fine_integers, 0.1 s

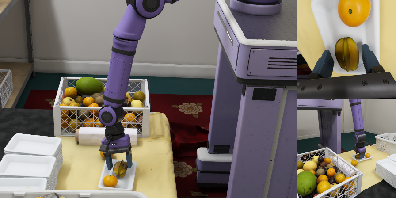R 714 230 45, -19 27 -94, 97 -12 -23, 62. Camera 683 1687 1055, -4 -89 -45, -100 2 5
71417,22966,4454,-21301,-18226,-493,6231

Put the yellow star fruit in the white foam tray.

71700,22355,7965,-21261,-18197,-497,6231
